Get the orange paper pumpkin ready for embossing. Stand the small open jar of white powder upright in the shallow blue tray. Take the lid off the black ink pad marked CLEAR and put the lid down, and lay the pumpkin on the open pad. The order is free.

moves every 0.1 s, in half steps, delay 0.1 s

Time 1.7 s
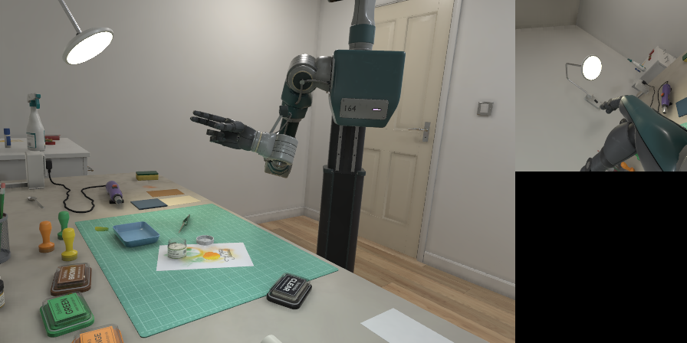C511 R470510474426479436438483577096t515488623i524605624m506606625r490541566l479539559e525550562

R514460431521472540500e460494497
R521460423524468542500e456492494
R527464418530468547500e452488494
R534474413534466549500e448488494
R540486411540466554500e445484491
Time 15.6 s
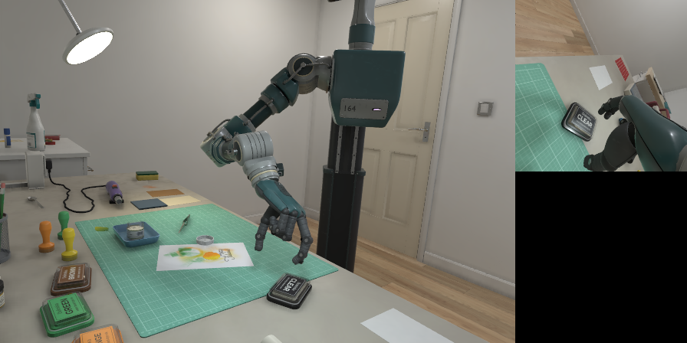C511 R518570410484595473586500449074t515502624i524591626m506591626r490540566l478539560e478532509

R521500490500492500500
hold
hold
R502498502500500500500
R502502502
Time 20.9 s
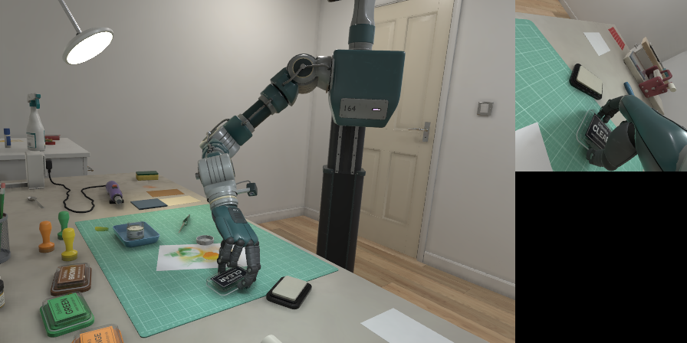C511 R494585411484597484569500428054t515512624i524581625m507580625r490543557l478542552e476532515

hold
R502502502500500500500
hold
hold
Rt501522497i500491499m499488497
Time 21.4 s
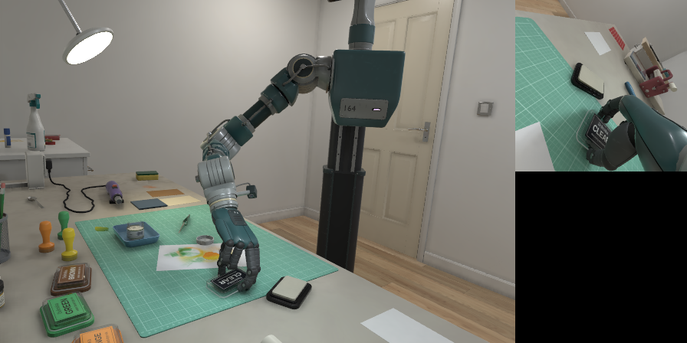C511 R494586411484597484569499428054t515511625i523580625m507580625r490543557l478542551e476532515

Rt500499500i500499500m500499500
Ri500501500m500501500
Rt500499500i500502500m500502500
Rt500499500i500503500m500503500
Rt500499500i500504500m500503500
R504502500t501494500i500511500m500508500r500500502l501499503
Rt501494500i500513500r501497504l500499503
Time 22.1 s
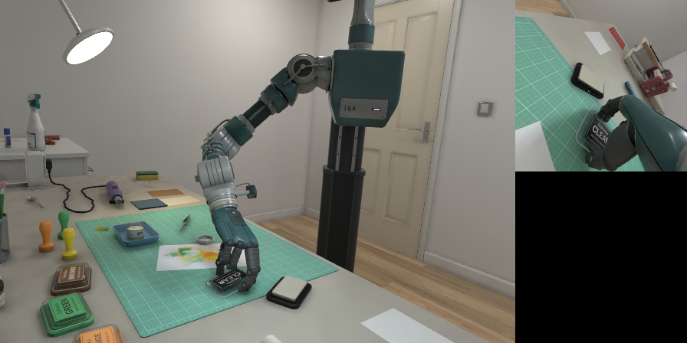C511 R494586411484597484569499428060t514507625i523582625m507584626r490543557l478542551e476532515

Rt501497500i500514500m500505500r500498506l501498506
Ri501510499r500500504
Rt500502500r500500504l500500503
Rl500500502
R502492502i501501500r500499503l500500502
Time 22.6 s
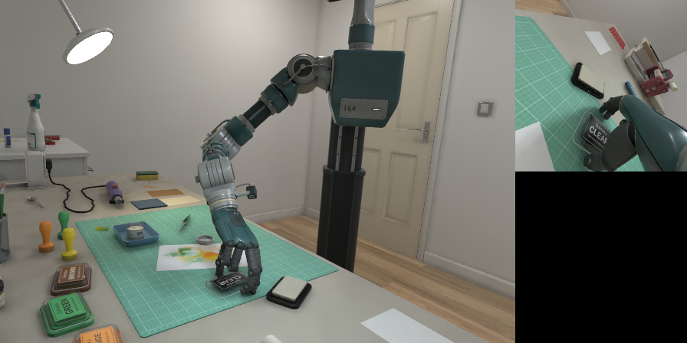C511 R494586411484597484569500428074t515504625i524597625m507590626r490540564l478540557e476532515

R502480502i500499500r500500502
R502464500i500495501
R502452500i500493501
R500452500i500494501
R500462500i500496500
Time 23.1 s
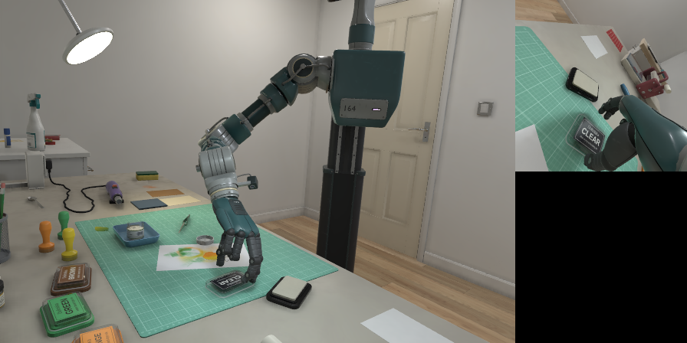C511 R494579411484597484569500428071t515504625i524592626m507590626r490540566l478539559e474530515

R502476502
hold
hold
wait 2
Rt500498500i499503500m499494499
Rt500493500i496508500m498477490
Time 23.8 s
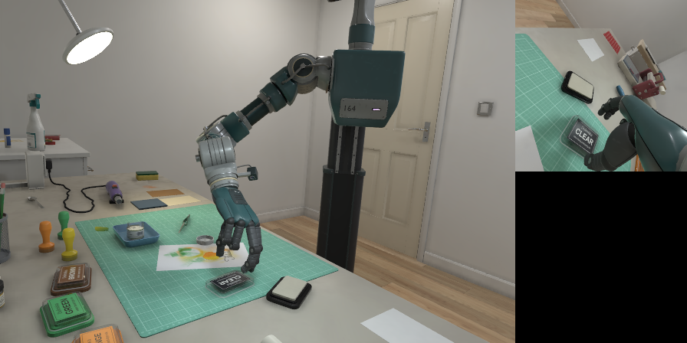C511 R494575411484597484569500428070t515504625i524589625m507590626r490540566l478539559e473528515

Rt500488500i494513500m499458469
Rt500486498i494513498m500462455
Rt500490498i495508498m502478460
Rm501494478
Rm501499492
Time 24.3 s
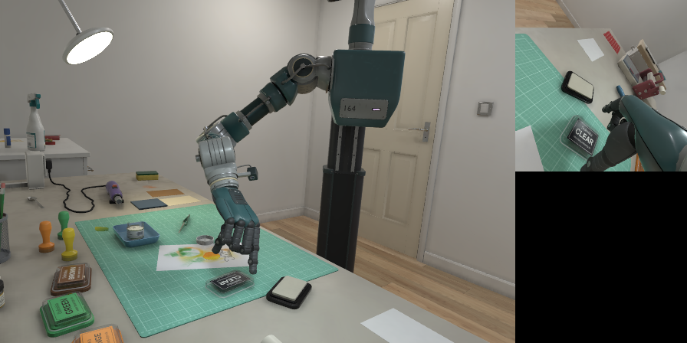C511 R494575411484597484569500428069t515489623i516602625m506544578r490540566l478539559e473528515

Rm500500498
hold
Rt500502501i500499500
R497498512502502498500t500511502i499494501
R487500531505506494500t500516501i499489501
R473502558509510489500t500512501i499491500
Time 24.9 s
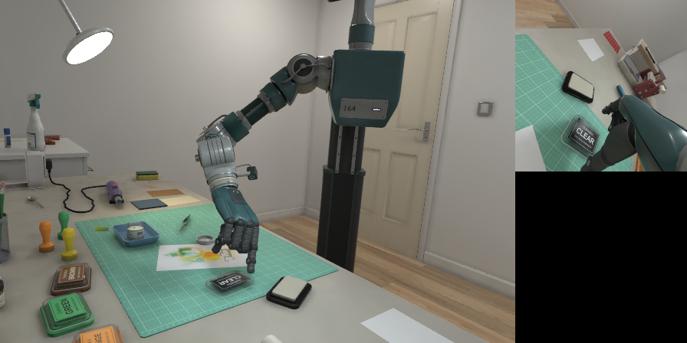C511 R494575413485598485569500427063t515492624i515597626m506544574r490540566l478539559e473528515

R463504581514514483500t500508500i500495499
R454506596516516479500i500494491
R451506602516518479500t500500497i500491486
R454514592516516481500t500504494i500496492
R463524575515512483500t500508489i500497492
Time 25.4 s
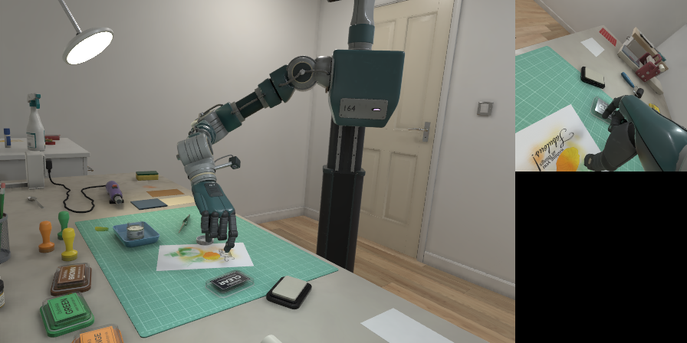C511 R483577435499600498558499419044t515504624i515582616m506544574r490540566l478539559e466519533

R478536548511508489500t500504493
R490540525t500503492
R501532508t500502499i501498500
Rt500508498i501494499m500500498r500500498l501500499
R502502500t500502499i500499500m500500499r500500501l501500500
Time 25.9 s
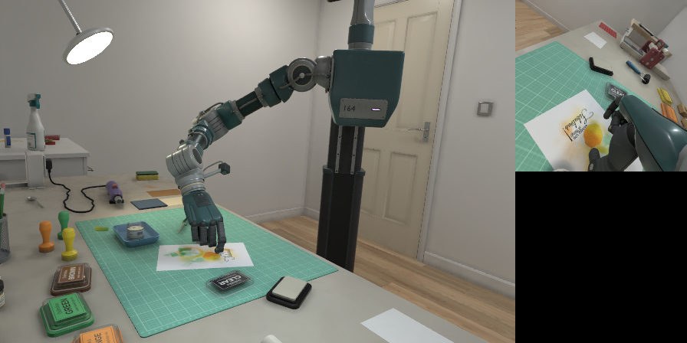C511 R479585444506600504554500416035t515512614i515580612m506544574r490540566l478539559e465518540

Rt500504499i500497499m500500499r500500499l501500499
Rt500498496i499504500m500500501r500500501l500500501
Rt500498497
R502500502
R502506502500504500500
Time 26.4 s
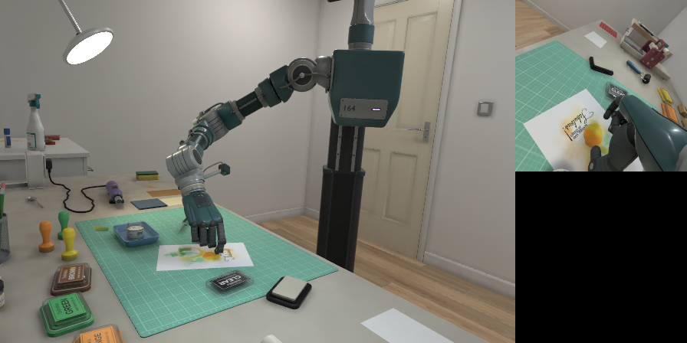C511 R479585444506600504554500416033t515514610i515580611m506544574r490540566l479539559e466518539

R504510504500506500500
R504512504500508500500
R502510504
R502506502500504500500
hold
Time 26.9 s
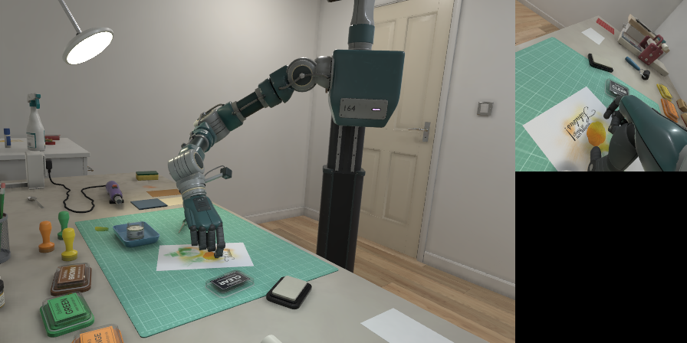C511 R479588444506600504551500414034t515513610i515581611m506544574r490540566l479539559e466519540

hold
R502500502
R502504500500498502500
R502510500500496502500
R502510500
R502508502
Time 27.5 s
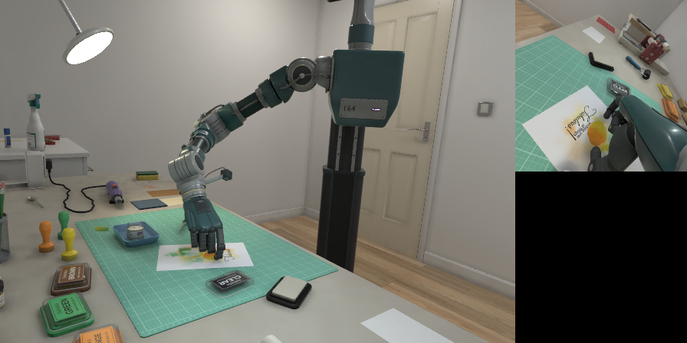C511 R479589444505600504551501414034t515513610i515581611m506544574r490540566l479539559e467520540

R502504502
hold
Ri500500501
hold
Rt501503497i501497497
Rt501505497i501495497
R502504502
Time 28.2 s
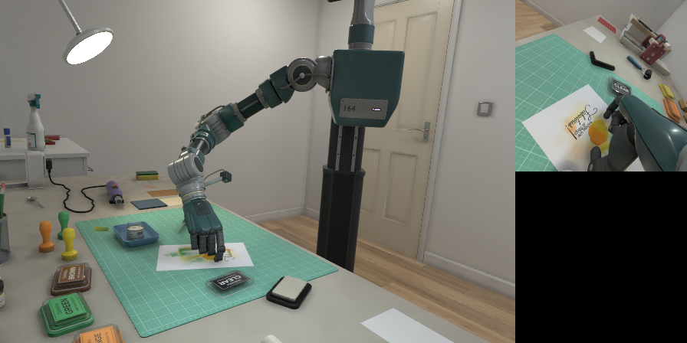C511 R479590444505600504551500414033t515513610i515580611m506544574r490540566l479539559e467520540

R502502500t500504498i500496499
R504502500t501505499i501495500
R504502502t500502499i500498499
R502502502t500503500i500496499m500500498r500500498l500500498
R502504502t500504499i501496499m500500497r500500497
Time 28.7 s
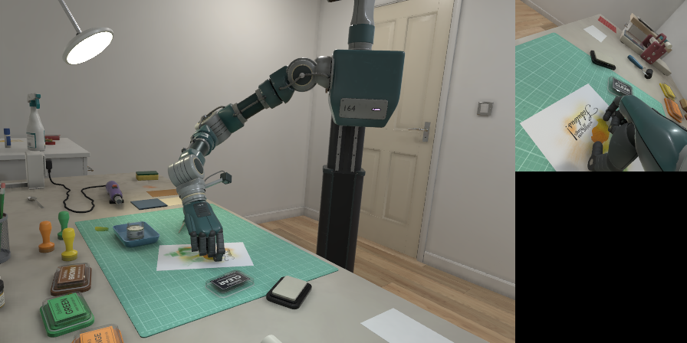C511 R479591444505600504551501414024t517520606i516574608m506544574r490540566l479539559e468521540

Rm500500497l501500497
Rm500500497r500500497
Rm500500497r500500497l501501498
Rm500500497l501500498
Rm500500497r500500497l500500498
